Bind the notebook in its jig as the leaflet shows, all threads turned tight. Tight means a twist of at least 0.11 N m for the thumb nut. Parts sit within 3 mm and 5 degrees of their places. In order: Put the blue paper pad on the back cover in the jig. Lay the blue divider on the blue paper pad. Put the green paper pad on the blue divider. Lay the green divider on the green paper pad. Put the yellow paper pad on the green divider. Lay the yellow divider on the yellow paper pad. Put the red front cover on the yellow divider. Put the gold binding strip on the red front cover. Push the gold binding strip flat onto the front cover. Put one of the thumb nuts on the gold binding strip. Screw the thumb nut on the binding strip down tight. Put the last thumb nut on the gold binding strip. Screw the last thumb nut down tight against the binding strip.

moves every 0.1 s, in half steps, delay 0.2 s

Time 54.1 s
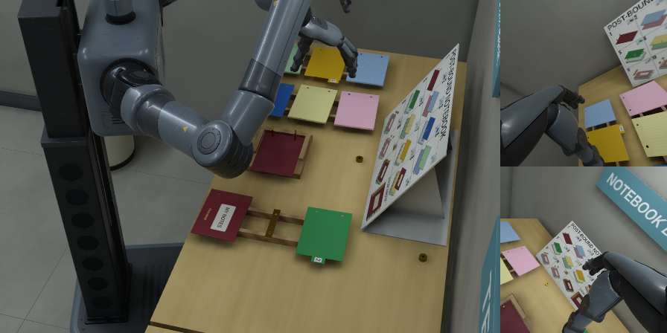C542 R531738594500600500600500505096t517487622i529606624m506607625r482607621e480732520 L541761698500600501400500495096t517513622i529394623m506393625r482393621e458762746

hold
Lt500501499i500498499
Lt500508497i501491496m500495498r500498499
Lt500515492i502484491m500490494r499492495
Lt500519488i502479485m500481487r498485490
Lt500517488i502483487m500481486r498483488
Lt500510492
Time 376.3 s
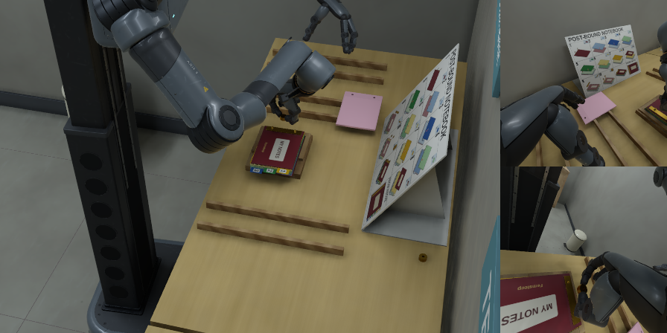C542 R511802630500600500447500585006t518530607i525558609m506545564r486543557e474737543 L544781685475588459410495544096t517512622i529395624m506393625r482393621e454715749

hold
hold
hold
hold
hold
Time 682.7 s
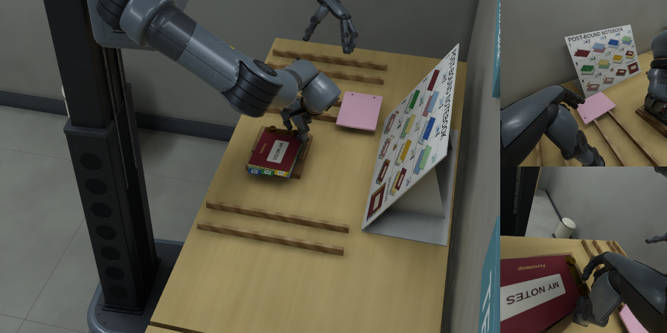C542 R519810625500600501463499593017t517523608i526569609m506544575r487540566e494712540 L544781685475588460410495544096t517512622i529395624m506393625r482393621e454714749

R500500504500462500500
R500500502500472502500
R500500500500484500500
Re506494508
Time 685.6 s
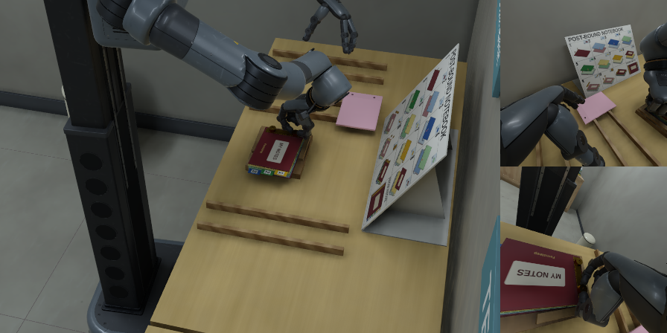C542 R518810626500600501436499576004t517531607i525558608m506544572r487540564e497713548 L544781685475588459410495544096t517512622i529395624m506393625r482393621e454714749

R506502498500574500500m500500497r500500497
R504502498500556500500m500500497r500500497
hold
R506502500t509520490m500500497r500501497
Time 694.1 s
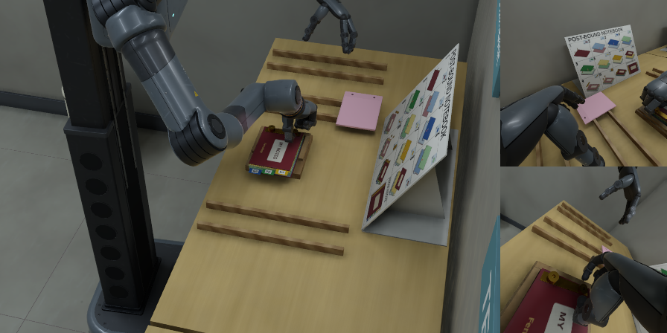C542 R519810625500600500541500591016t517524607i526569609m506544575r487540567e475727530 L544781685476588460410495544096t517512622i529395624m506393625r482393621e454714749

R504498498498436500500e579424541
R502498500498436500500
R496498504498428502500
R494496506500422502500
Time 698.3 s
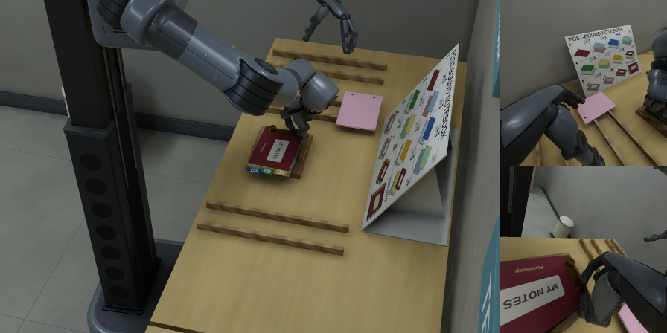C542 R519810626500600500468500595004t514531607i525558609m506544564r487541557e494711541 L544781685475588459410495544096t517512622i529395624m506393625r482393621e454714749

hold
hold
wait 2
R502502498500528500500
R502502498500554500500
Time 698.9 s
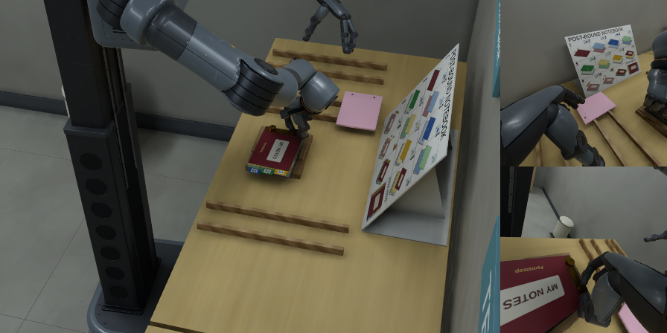C542 R519810626500600501468500595004t514531607i525558609m506545563r486542556e494711541 L544781685475588459410495544096t517512622i529395624m506393625r482393621e454714749

R502500500502540500500e487500478
R502500500502516500500t511520489
hold
hold
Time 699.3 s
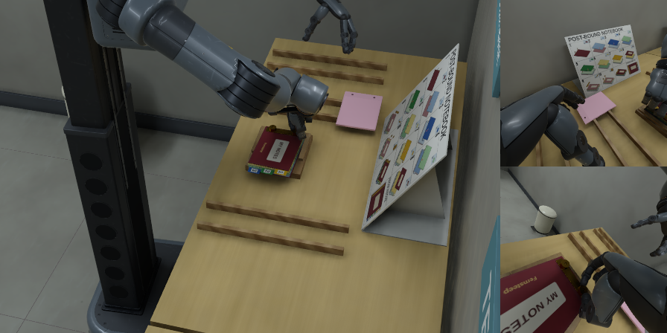C542 R519810626500600500494500600003t512532607i525557609m506545563r486542556e492710537 L544781685475588459410495544096t517512622i529395624m506393625r482393621e454714749

hold
hold
hold
hold
hold
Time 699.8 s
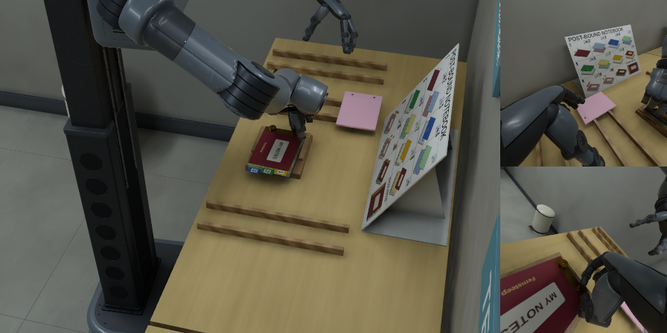C542 R519810626500600500494500600004t512531607i525557609m506545563r486542556e492710537 L544781685475588459410495544096t517512622i529395624m506393625r482393621e454714749

hold
Rt511521489
hold
Rt510520490i499482487
Rt505510495i499491494
Rt500499500i500499500
Ri500501500
Rt500498500i500502500
Rt500498500i500503500
Rt500496500i500503500
Rt503491500i501510500m500499505r500499504
R500500500t504492501m500500506r500499505
Rt504497500m500500506r500499505
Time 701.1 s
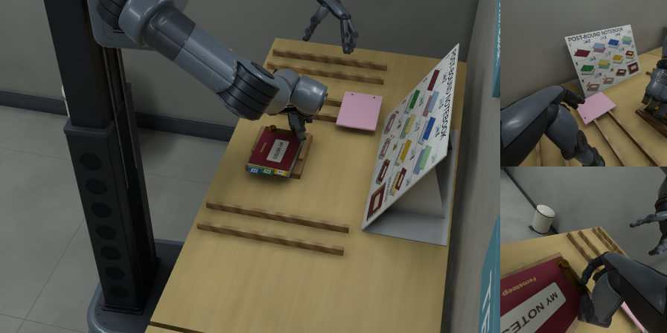C542 R519810626500600501494499600012t513526608i525562609m506545564r487542557e492710537 L544781685475588459410495544096t517512622i529395624m506393625r482393621e454714749

Rt502501500m500500506r500499506
Rm500499505r500499505
Rt501501500m500499504r500499504
hold
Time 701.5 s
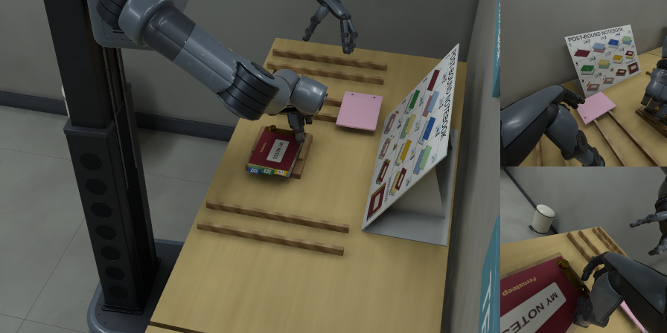C542 R519810626500600501495499600018t516523608i526569609m506544572r487540565e492711537 L544781685475588459410495544096t517512622i529395624m506393625r482393621e454714749

Rm500500501r500500501
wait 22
R500486500t500499500i500502500
R498474500500498500500t500498500
R490476502500490500500
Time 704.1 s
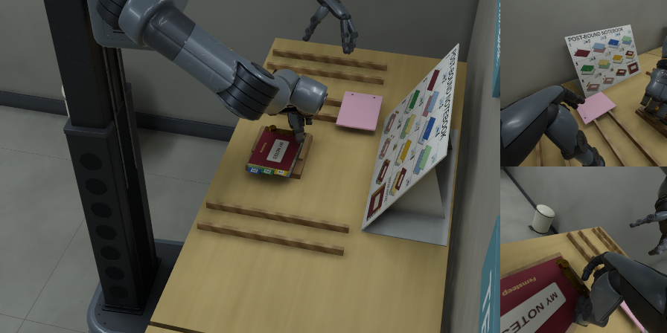C542 R519810626500600501494499600017t517523608i526569609m506544574r487540567e492710536 L544781685475588459410495544096t517512622i529395624m506393625r482393621e454714749

R482482505500480502500
R478490507498472500500
R474496511500468500500
R472498511500466502500
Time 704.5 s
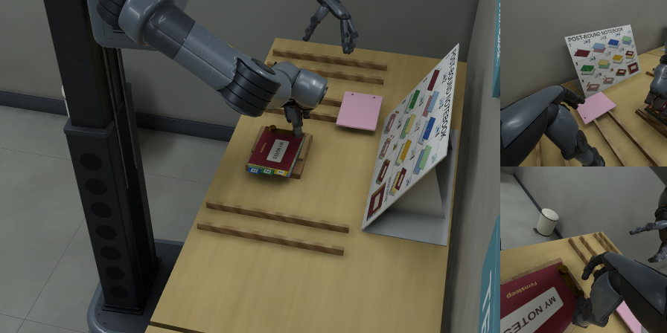C542 R517805627500600501484499599020t517521608i526571609m506544574r487540567e494707537 L544781685475588460410495544096t517512622i529395624m506393625r482393621e454714749

R472498511500466502500
R472500509500466500500
R472500509500466500500e511502522
R474498509498468500500
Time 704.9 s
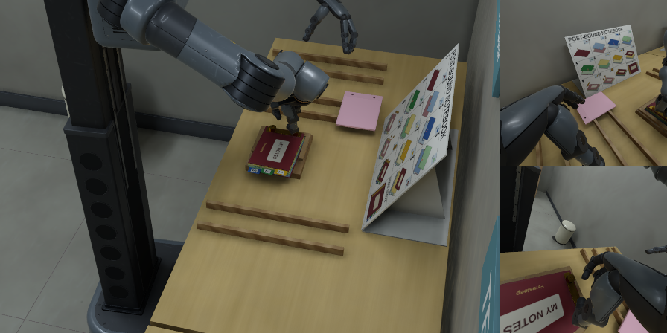C542 R511805629500600501462499592020t517521608i526571609m506544574r487540567e495708539 L544781685475588459410495544096t517512622i529395624m506393625r482393621e454714749

R476500509498470500500
R482510507500478500500
R488520504500488500500
R494524500
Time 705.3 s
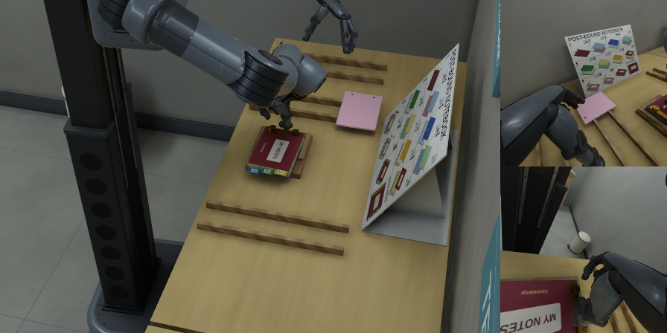C542 R506805631500600500440500580020t517521608i526571609m506544574r487540567e497708544 L544781685475588460410495544096t517512622i529395624m506393625r482393621e454714749

R500522498500498500500
R500512500
hold
R500500500
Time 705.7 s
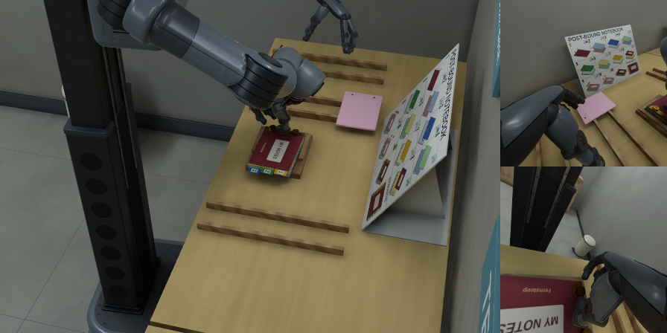C542 R504809631500600501435499576020t517521608i526571609m506544574r487540567e497712546 L544781685475588460410495544096t517512622i529395624m506393625r482393621e454714749

hold
hold
hold
hold
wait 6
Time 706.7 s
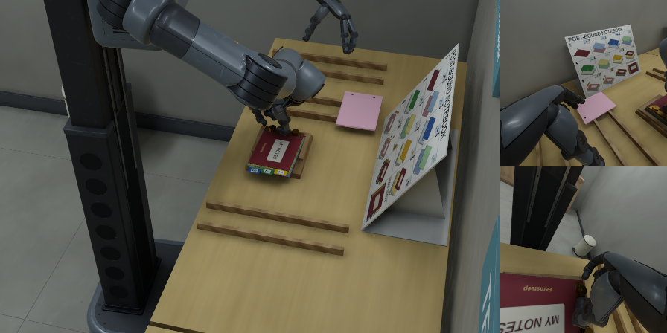C542 R504810631500600501435500576020t517521608i526571609m506544574r487540567e496712546 L544781685475588459410495544096t517512622i529395624m506393625r482393621e454714749

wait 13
R502500498t500503500i500496500
R502500496t500505500i499495500
R502502496i499494500
Rt500503500i499494500
Rt500502500i499494500
Rt500502500i499494500
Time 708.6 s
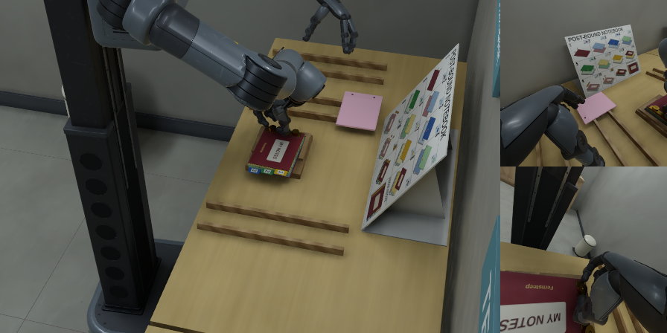C542 R505810631500600501435500576013t517526608i526565609m506544574r487540567e496712546 L544781685475588459410495544096t517512622i529395624m506393625r482393621e454714749

Rt500503500i499494500
Rt500503500i500497500
Rt500504500i500500499
Rt500502498i499495497
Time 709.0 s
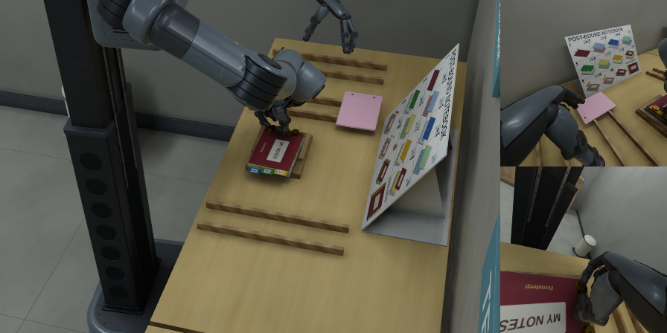C542 R504810631500600501435500576006t517529608i525559610m506544574r487540567e496712546 L544781685475588459410495544096t517512622i529395624m506393625r482393621e454714749

Rt501510495i499487493m500500498r500500498
Rt503517491i499481488m500500497r500500497
Rt503519491i498480487
R502498498500506500500t503520491i498479486m500500497r500500497
R504500496500534500500m500500497r500500497
R506502494500564500500t504520490m500500497e491482462
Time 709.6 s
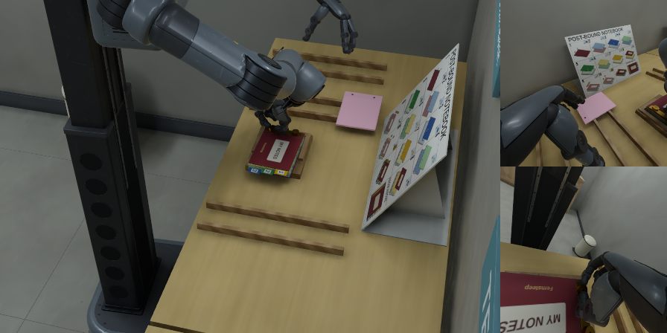C542 R504810631500600501435500576004t517531607i525558609m506544572r487540564e496712546 L544781685475588459410495544096t517512622i529395624m506393625r482393621e454714749

R506502496500560500500i498479485m500500497r500500497
R506502498500530500500
Rm500500497r500501497
R508502498
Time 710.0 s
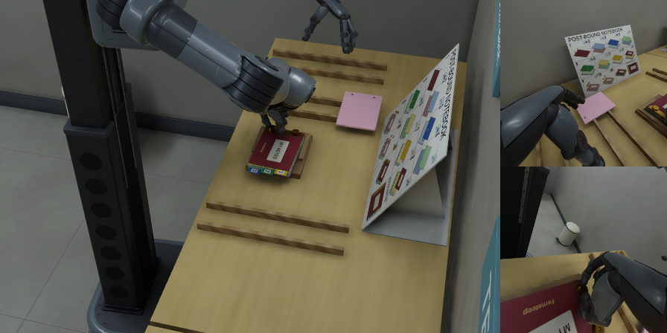C542 R504810631499600500467500594003t512532607i525557610m506544568r487540560e495710540 L543781685476588459410495544096t517512622i529395624m506393625r482393621e454714749

Rt510519489m500500497r500501498
hold
hold
Rm500501499r500501499
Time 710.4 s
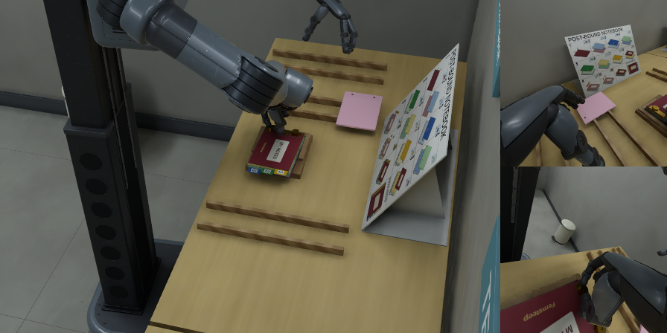C542 R504810631499600500468500595003t512532607i525557610m506544565r487541557e494710540 L544781685476588459410495544096t517512622i529395624m506393625r482393621e454714749

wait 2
R508502498500502498500
hold
Rt511520489i498479484
R508502498500508500500
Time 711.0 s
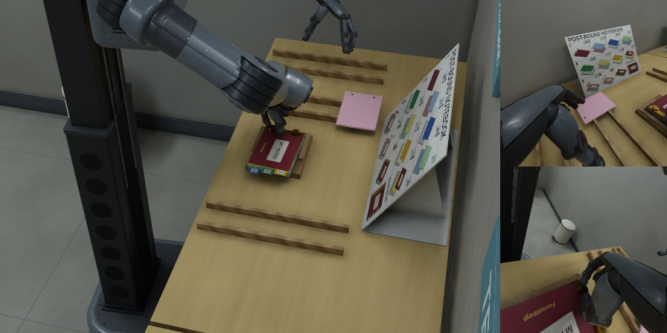C542 R504810631499600500468499595003t512532607i525557610m506545563r486542556e494710539 L544781685476588459410495544096t517512622i529395624m506393625r482393621e454714749

R508502496500534500500
R508502496500552498500
R508502496500536498500
R510502496502514500500t515519489
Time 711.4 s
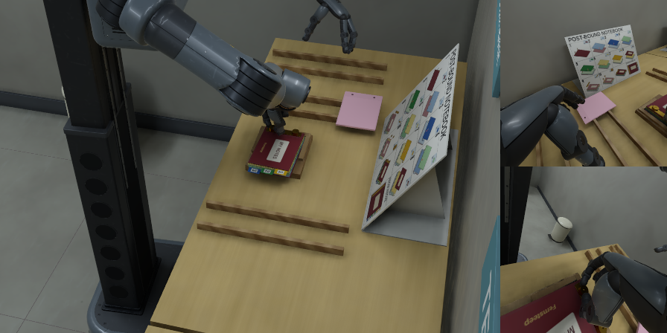C542 R504810631499600500483500599002t510532607i525557610m506545563r486542556e490713535 L544781685476588459410495544096t517512622i529395624m506393625r482393621e454714749

hold
hold
Rt517520489i499479484
hold
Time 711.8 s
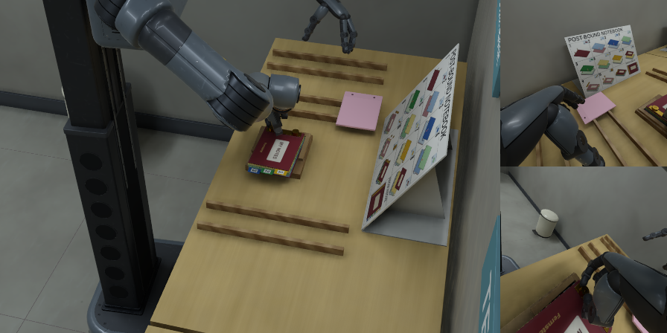C542 R504810631499600501493499600002t508533607i525557610m506545563r486542556e488715534 L544781685476588459410495544096t517512622i529395624m506393625r482393621e454714749

hold
hold
Rt518520488i499479483
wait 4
Rt509511495i499488492
Rt500499500i500499500
Ri500501500
Rt500498500i500502500
Rt500497500i500502499
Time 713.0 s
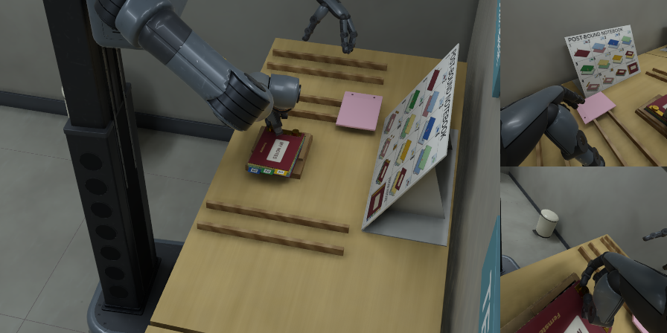C542 R504810630499600501493499600002t508532607i525557610m506545563r486542556e488715533 L544781685476588459410495544096t517512622i529395624m506393625r482393621e454714749

Rt500496500i500502500
Rt503493500i501509499m500499504r500499504
Rt506492500i501512498m500500506r500498506
Rt507495500m500500506r500498507
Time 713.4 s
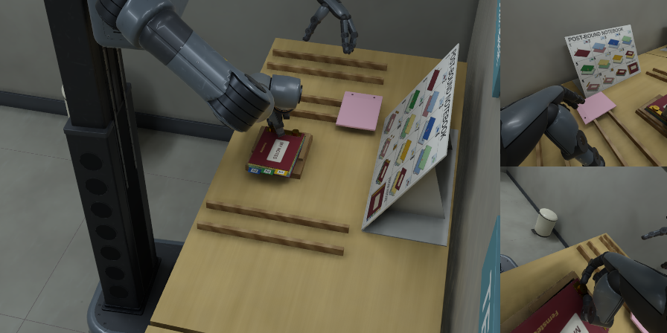C542 R505810630500600501494499600008t508529607i525561610m506545563r486542556e488715533 L544781685475588459410495544096t517512622i529395624m506393625r482393621e454714749

Rt505498501i500503500m500500506r500499506
Rt503500501m500500505r500500504
Ri500498501m500499504
Rr500500501
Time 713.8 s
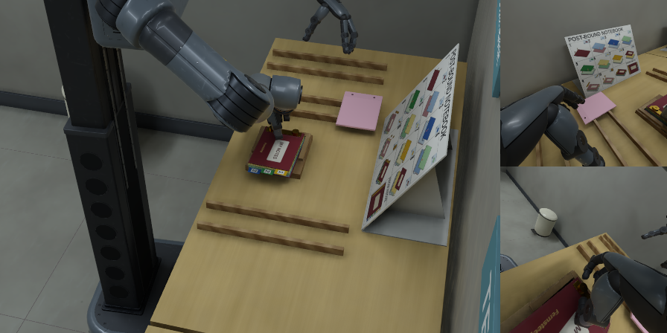C542 R505810630500600501494499600019t516523607i526571609m506544571r487540565e488715533 L544781685475588459410495544096t517512622i529395624m506393625r482393621e454714749

Rt501501500i500499500r500500501
Rm500500501
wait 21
R500500502500474500500e535466525
R500500502498448500500i500499500
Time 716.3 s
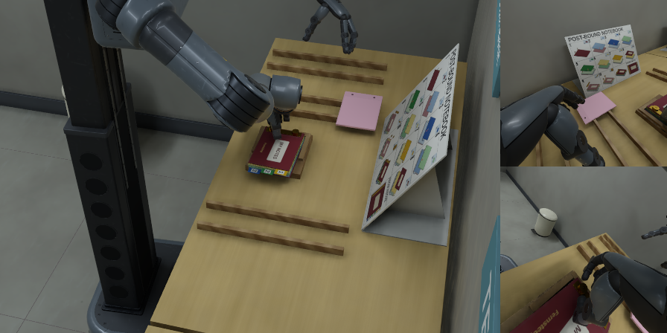C542 R505810630499600501494499600017t517524608i526569609m506544575r487540567e488715533 L544781685475588459410495544096t517512622i529395624m506393625r482393621e454714749

R502498502498436498500
R500498506498432500500
R494496508498430502500
R492496504500434502500
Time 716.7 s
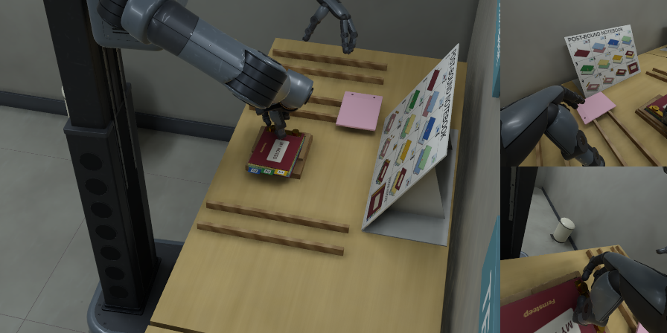C542 R505810630501600500457500590016t517524608i526569609m506544575r487540567e498707544 L544781685475588460410495544096t517512622i529395624m506393625r482393621e454714749

R494496502500442502500
R498500500498466502500
R500500502
R500500500500500500500
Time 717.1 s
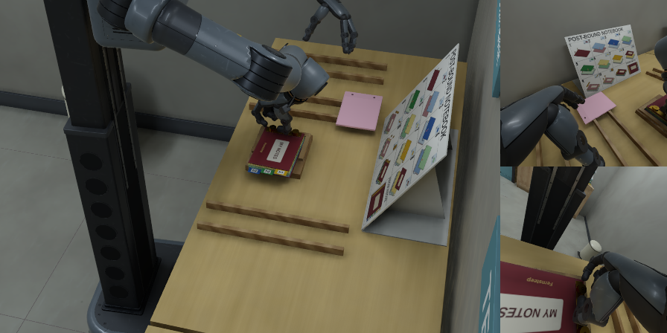C542 R504810631500600501424499565016t517524608i526569609m506544575r487540567e499710551 L544781685475588460410495544096t517512622i529395624m506393625r482393621e454714749

hold
hold
hold
hold
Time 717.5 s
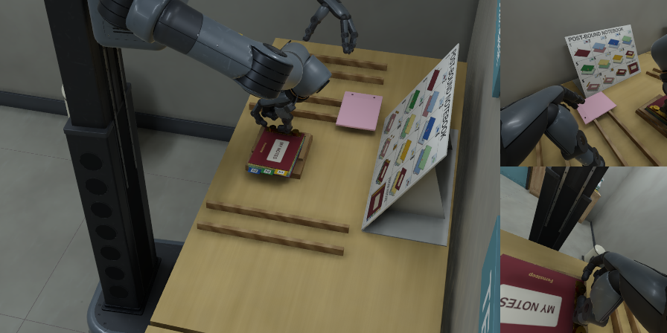C542 R504810631500600501421499561016t517524608i526569609m506544575r487540567e499711552 L544781685475588459410495544096t517512622i529395624m506393625r482393621e454714749

hold
hold
hold
hold
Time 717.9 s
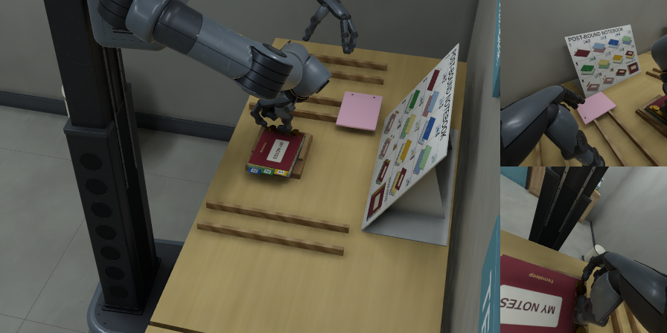C542 R504810631500600501421499561016t517524608i526569609m506544575r487540567e499711552 L544781685475588459410495544096t517512622i529395624m506393625r482393621e454714749

hold
R500502498t500502500i500497500
R500504496t500502499i500498499
Rt501509497i500492496m500500498r500500498
Rt500504500i500496500m500501500r500500501
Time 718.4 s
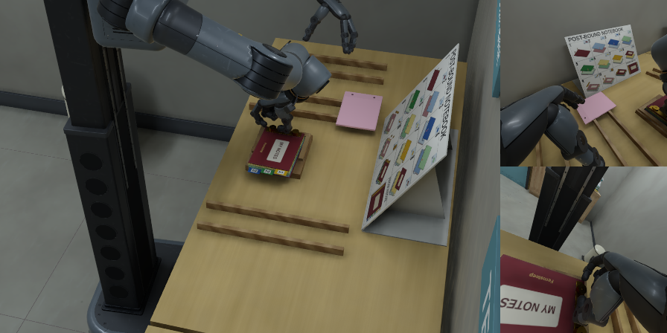C542 R504810631500600501421499561014t517525608i526567609m506544575r487540567e499711552 L544781685475588459410495544096t517512622i529395624m506393625r482393621e454714749

Ri500496501r500500501
Rt500495501i500497502m500500501r500500501
Ri500496500
Ri500495500
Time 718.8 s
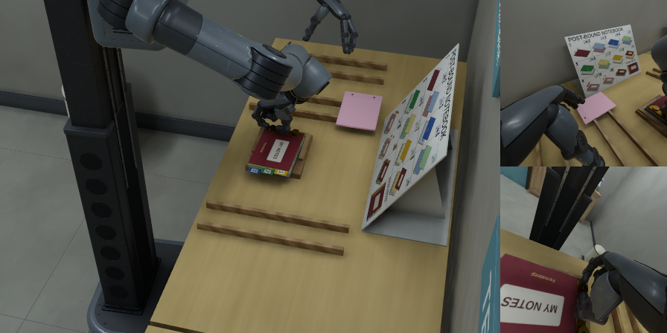C542 R504810631500600501421499561008t517529607i525562609m506544575r487540567e499711552 L544781685475588459410495544096t517512622i529395624m506393625r482393621e454714749

Rt500506498i499495497m500500499r500500499
Rt501515495i499489493m500500497r500500497
Rt503521492i499483488
R502500500500504500500t502516494i499485490m500500497r500500497
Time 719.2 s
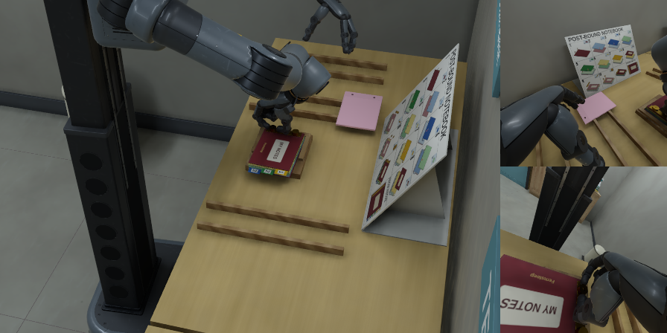C542 R504810631500600501421499561007t518528606i525558608m506544574r487540566e499711552 L544781685475588459410495544096t517512622i529395624m506393625r482393621e454714749

R502500498500526500500t503518492i499482488m500500497r500500497e497490482
R502500498500546500500t503519491i498481487m500500497r500500497
R502500500500536500500m500500497r500500497
R502500500m500500497r500500497
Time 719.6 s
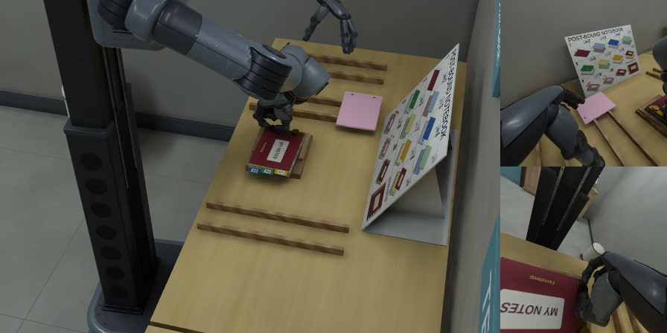C542 R504810631500600500430500571004t515531606i525558609m506544570r487540562e498709548 L544781685475588459410495544096t517512622i529395624m506393625r482393621e454714749

hold
Rt507515493i499483489m500500497r500501497
Rt507517491i499481487m500500497
Rm500500497
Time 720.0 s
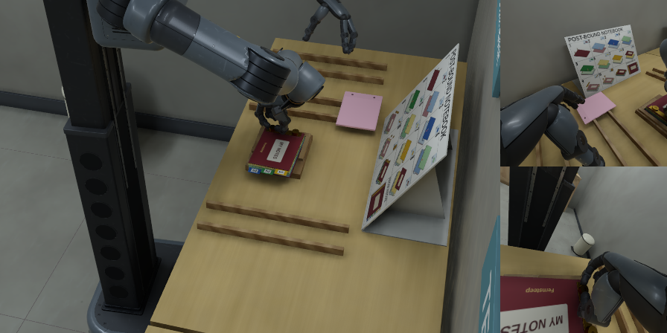C542 R504810631499600500438500579003t514532607i525558609m506544567r487540559e498709547 L544781685475588459410495544096t517512622i529395624m506393625r482393621e454714749

Rm500501498r500501499
hold
hold
hold
hold
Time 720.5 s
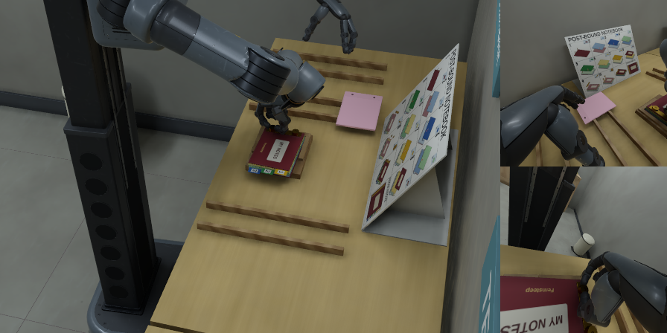C542 R504810631499600500438499579003t515532607i525558609m506545563r487542557e498709547 L544781685475588459410495544096t517512622i529395624m506393625r482393621e454714749

hold
R506502500500528498500
R508502500500550498500
R508502500502536500500e499484484
R508502500502514500500e502492496
Rt510517491r500501500
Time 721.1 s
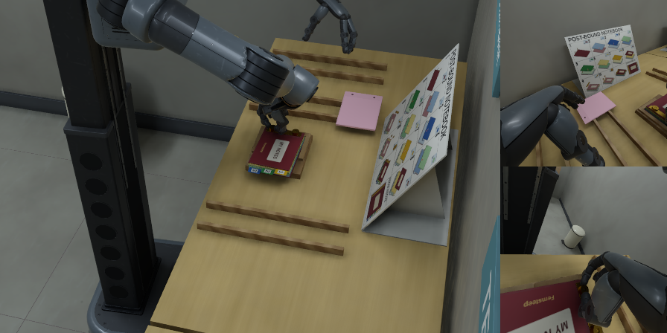C542 R504810631499600500457499591003t512532606i525558609m506545563r487542557e498707544 L543781685476588460410495544096t517512622i529395624m506393625r482393621e454714749

hold
hold
hold
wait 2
Rt511518491
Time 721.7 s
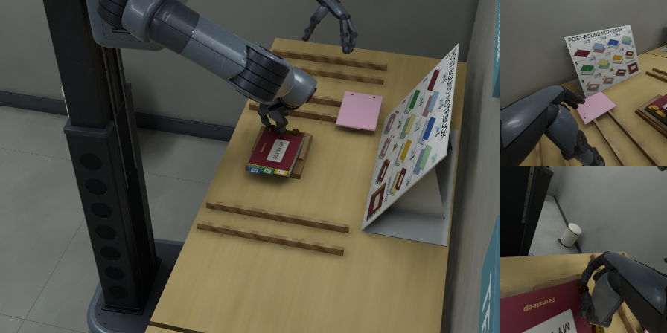C542 R504810631499600500458499591003t513532607i525558609m506545563r486543557e498706543 L544781685476588460410495544096t517512622i529395624m506393625r482393621e454714749

hold
hold
R508502500
hold
R510502498500520498500
R514504498500544498500
R512504498500544500500t512518490i499480486
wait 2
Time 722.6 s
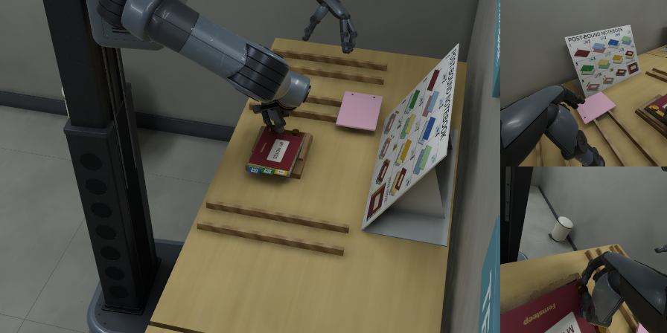C542 R505810631500600500476500597003t514532607i525558609m506545563r486543557e498705542 L543781685476588459410495544096t517512622i529395624m506393625r482393621e454714749

hold
R502504496500502500500
hold
hold
